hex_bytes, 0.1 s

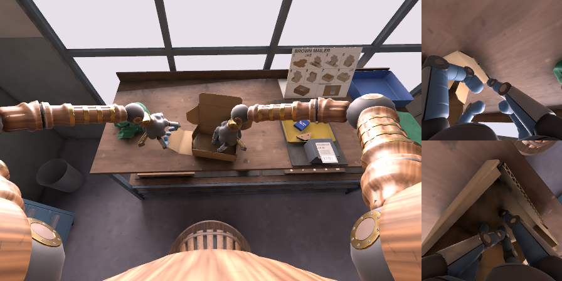R 60 880 510, -24 97 4, -96 -24 15, 0, tips 0 28 160, 31 5 189, -1 38 191, -28 3 189. L -231 843 557, 29 92 26, -93 33 -15, 12, tips 0 -2 178, 34 0 132, 0 -34 132, -34 0 132. Base. Head -2 59. Camera 910, 0 85 52, 100 0 0

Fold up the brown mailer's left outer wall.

800800800800800800FFF8008008008008008008008008008008008008067D17EE7797D3824FFA800800800800800800800800800800800800800800800800800
